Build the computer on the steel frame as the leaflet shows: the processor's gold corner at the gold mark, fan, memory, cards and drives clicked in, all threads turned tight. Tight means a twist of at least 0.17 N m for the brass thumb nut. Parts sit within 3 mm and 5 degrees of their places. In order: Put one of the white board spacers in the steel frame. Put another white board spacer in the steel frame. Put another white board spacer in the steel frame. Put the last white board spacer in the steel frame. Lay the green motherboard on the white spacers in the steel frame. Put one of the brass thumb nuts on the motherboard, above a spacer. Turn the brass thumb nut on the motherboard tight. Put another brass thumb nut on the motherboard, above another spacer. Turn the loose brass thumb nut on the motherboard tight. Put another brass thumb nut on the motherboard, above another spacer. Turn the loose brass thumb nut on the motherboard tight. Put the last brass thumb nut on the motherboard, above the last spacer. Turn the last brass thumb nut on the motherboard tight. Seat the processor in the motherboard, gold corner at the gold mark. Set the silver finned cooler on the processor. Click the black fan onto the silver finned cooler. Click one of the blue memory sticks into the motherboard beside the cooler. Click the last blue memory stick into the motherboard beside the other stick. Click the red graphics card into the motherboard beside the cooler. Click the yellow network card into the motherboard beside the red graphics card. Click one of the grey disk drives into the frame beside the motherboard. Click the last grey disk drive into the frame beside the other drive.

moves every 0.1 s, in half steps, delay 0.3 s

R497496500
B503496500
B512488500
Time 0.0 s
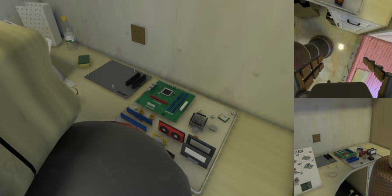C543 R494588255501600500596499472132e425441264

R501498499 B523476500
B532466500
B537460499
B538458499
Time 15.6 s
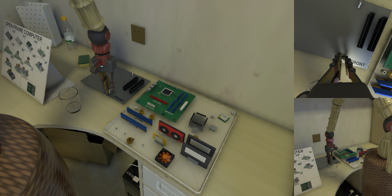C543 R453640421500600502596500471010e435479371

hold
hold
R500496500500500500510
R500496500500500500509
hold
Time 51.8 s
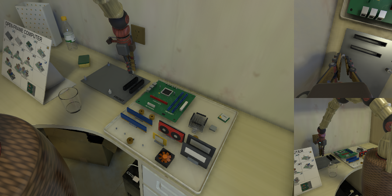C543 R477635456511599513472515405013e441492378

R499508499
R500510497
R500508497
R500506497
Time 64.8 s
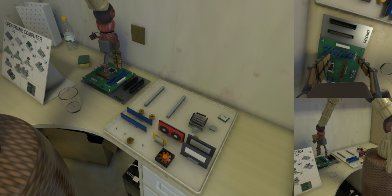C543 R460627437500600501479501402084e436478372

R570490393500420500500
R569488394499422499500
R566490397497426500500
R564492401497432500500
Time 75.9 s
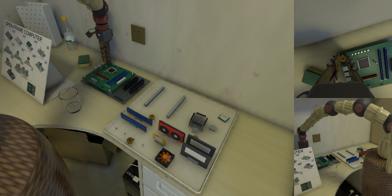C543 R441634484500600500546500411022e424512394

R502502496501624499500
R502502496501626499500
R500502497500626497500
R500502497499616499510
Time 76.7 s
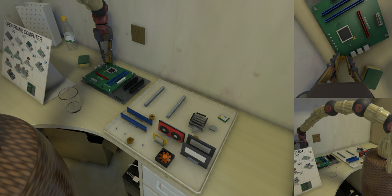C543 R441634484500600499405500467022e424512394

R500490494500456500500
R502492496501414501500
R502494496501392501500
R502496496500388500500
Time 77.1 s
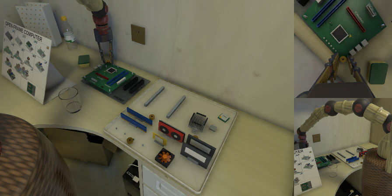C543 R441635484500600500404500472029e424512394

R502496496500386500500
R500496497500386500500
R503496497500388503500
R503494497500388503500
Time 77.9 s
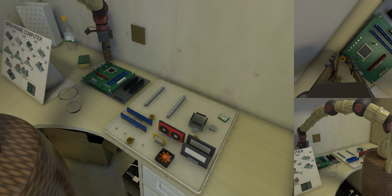C543 R441634484500600500533500405029e424511393

R501498499501386501500
R501498499500388500500
R501496499500388500500
R500494497500388500500
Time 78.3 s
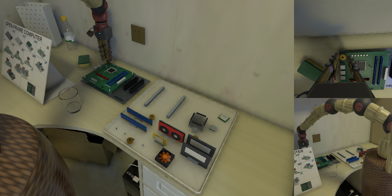C543 R441632484500600500591500459029e424510393

R500494497500388503500
R500498497500394503490
R500508497500432500500
R500516497501474499500
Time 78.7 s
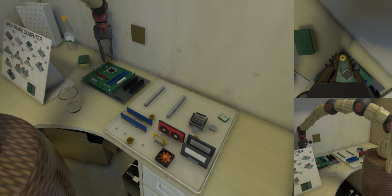C543 R441632484500600500593500538029e424510393

R500512497
hold
hold
hold
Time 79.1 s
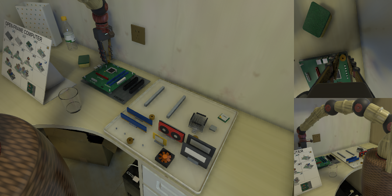C543 R441634484500600500570500571029e424512394

hold
hold
hold
hold
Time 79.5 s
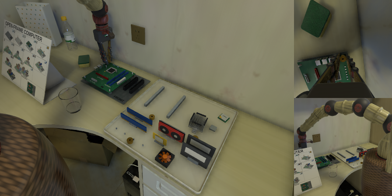C543 R441635484500600500570500571023e424512394

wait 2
R501492499500544500500
R501492499500590500500
R501492499500612500500
R501492499500614500500
R501492499501614499500
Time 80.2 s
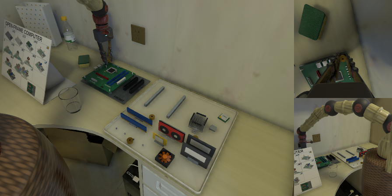C543 R441635484500600500588500547023e424512394

R502492496501612499500
R500492497501612499500
R500492497500614500500
R500492497500614500500
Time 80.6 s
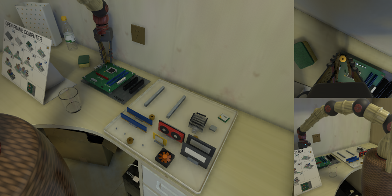C543 R441635484500600500595500468022e424512394

R502492496500612500500
R502492496501612499500
R500492497500612497500
R500492497499614499500
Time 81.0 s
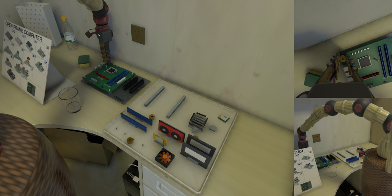C543 R441635484499600500541500409022e424512394

R500492497500614500500
R500492497501614499500
R500492497501612499500
R500492497501612499500
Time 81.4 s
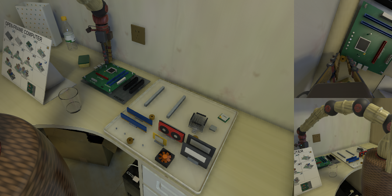C543 R441635484500600500462500408022e424512394

R500492497500606500510
R500492497500568500506
R500492497500526500500
hold
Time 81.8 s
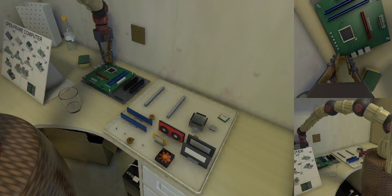C543 R441635484500600500407500463022e424512394

hold
hold
R502500496500492500500
R502496496500454500500
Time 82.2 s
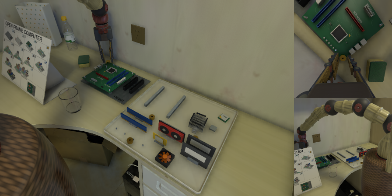C543 R441634484500600500403500474031e424511394

R500494494500414500500
R502492496501392501500
R502494496501388501500
R503496497501388501500
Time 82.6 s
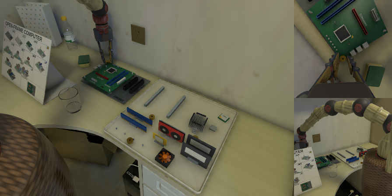C543 R441634484500600500411500454029e424512394

R502498496500388500500
R502496496500388500500
R500494497500386500500
R501484499501386501500
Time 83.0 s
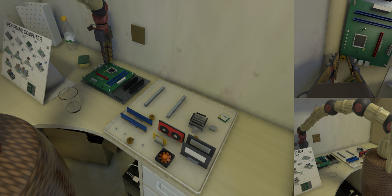C543 R441634484500600500472500404029e424511394

R503478497500388503500
R503480497500388500500
R500490497500388500500
R499494499500388500500
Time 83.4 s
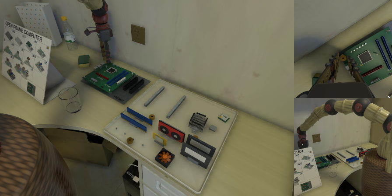C543 R441633484500600500551500414029e424511393

R501496499500388500500
R501496499501386501500
R500496497501386501500
R500496497500388500500
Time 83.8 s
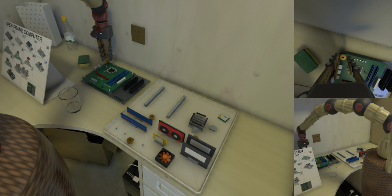C543 R441631484500600500599500487029e424510393

R500498497500396500491
R500508497500432500500
R502516496
R502512496500496500500
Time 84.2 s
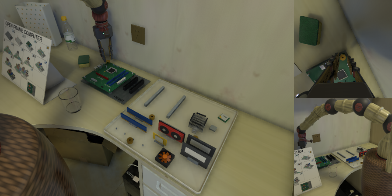C543 R441631484500600500578500562029e424510393

hold
hold
hold
hold
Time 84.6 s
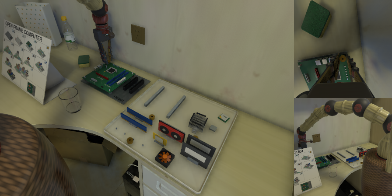C543 R441634484500600500570500571023e424512394

hold
R501494499500546500500
R501494499500590500500
R503494497501612499500
R503494497501614499500
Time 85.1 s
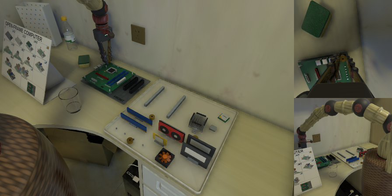C543 R441634484500600500578500563022e424512394

R503494497500612500500
R502494496500612500500
R502494496501614499500
R500494497501614499500
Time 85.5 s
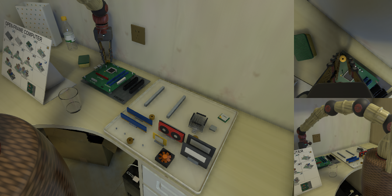C543 R441634484500600500599500487022e424512394

R500494497500612500500
R500494497500612500500
R500494497500612500500
R500494497499612499500
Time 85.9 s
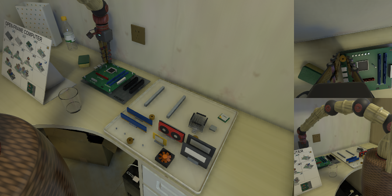C543 R441634484500600500558500419022e424512394

R500494497499614499500
R500494497501614499500
R500494497501612499500
R500494497500612500500
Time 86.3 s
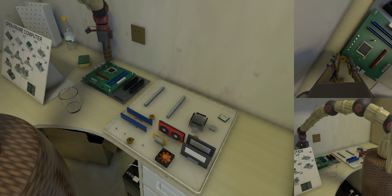C543 R441634484500600499481499402022e424512394

R499494499500612500500
R499494499501606499507
R499494499501568499500
R500494497500526500500
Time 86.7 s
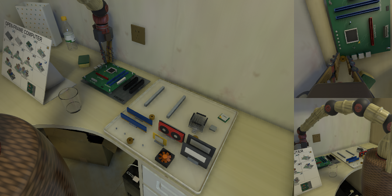C543 R441634484500600500422500438022e424512394

hold
hold
hold
R502498496500492500500
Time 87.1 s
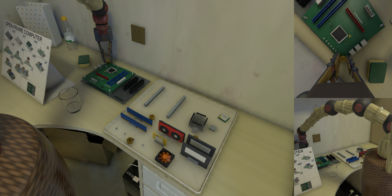C543 R441634484500600500403500474023e424512394

R502496496501456501500
R502496496501414501500
R502496496501392501500
R502496496500388500500
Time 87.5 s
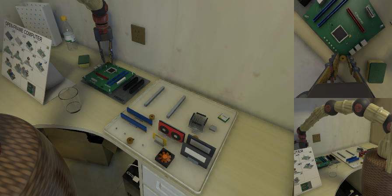C543 R441634484500600500408500462029e424511394

R502496496500388500500
R500496497500386500500
R501496499501386501500
R501494499501388501500
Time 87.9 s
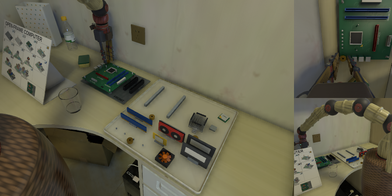C543 R441634484500600500453500412029e424511394

R503486497501388501500
R502478496500388500500
R500480497500388500500
R500488497500388500500
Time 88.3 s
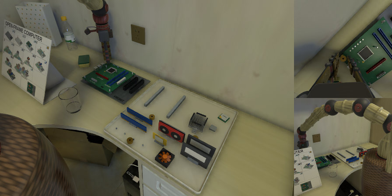C543 R441633484500600500542500409029e424511394

R501496499500386500500
R501496499500386500500
R500496497500388503500
R500494497500388503500
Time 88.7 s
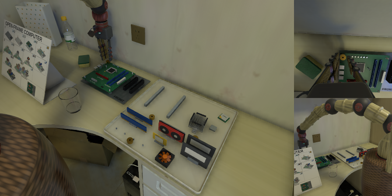C543 R441631484500600500595500468029e424510393

R500496497501388501500
R500498497501394499490
R500508497500432500500
R500516497500474500500
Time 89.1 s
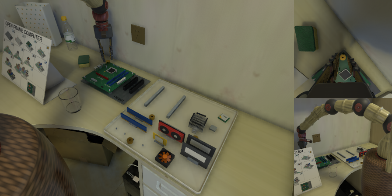C543 R441631484500600500588500547029e424510393

R502514496
hold
hold
hold
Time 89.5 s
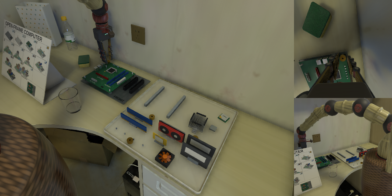C543 R441635484500600500570500571026e424512394

hold
hold
R501492499500544500500
R503492497500590500500
R503492497501612499500
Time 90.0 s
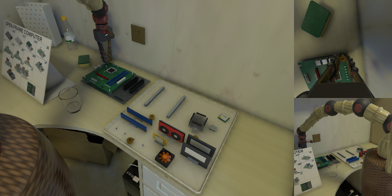C543 R441635484500600500571500571023e424512394

R503492497501612499500
R502492496500612500500
R502492496500614500500
R502492496500614500500
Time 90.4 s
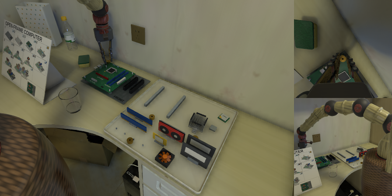C543 R441635484500600500596500527023e424512394

R500492497500612500500
R500492497500612500500
R500492497500612500500
R500492497501614499500
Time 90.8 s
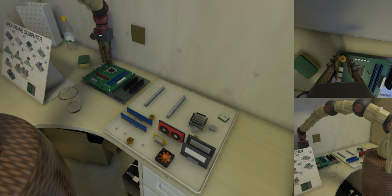C543 R441635484500600500586500449023e424512394

R500492497500614497500
R500492497499612499500
R500492497500612500500
R500492497503612500500
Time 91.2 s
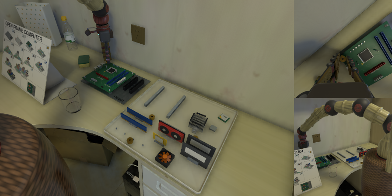C543 R441635484499600500522500402023e424511394

R500492497501614499500
R500492497500614500500
R500492497500606500510
R500492497500568500506
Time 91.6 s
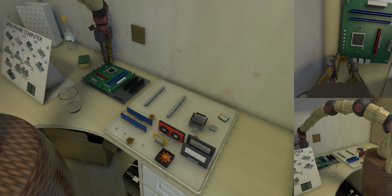C543 R441635484500600500444500417023e424511394

hold
hold
hold
R502502496500500500500
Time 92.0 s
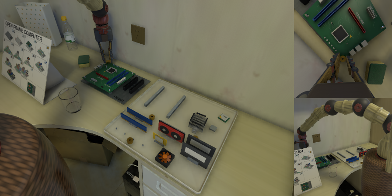C543 R441634484500600500403500474024e424511394

R502500496500492500500
R502496496500454500500
R502494496500414500500
R502494496501392501500
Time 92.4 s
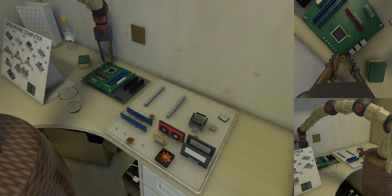C543 R441634484500600500404500474029e424511394

R502496496501388501500
R502496496501388501500
R503496497500388500500
R503496497500386500500
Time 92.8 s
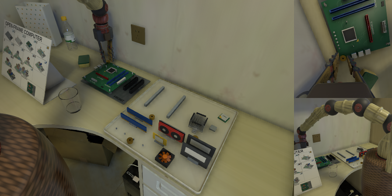C543 R441634484500600500436500423029e424511394

R500494497501386501500
R500486497501388501500
R501476499500388500500
R501480499500388500500
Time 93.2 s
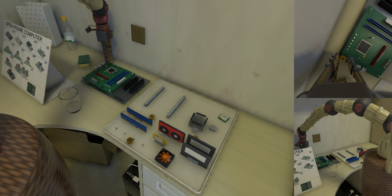C543 R441634484500600500502500400029e424511394

R500488497500388500500
R500496497500388500500
R501496499501386501500
R500496497500386503500
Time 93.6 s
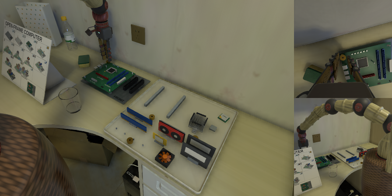C543 R441631484500600500574500433029e424509393

R500496497500388500500
R500496497500388500500
R500498497500394500491
R500508497501432501500
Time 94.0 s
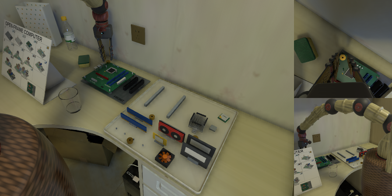C543 R441631484500600500598500518029e424510393

R500516497
R502514496
R502502496500500500500
hold
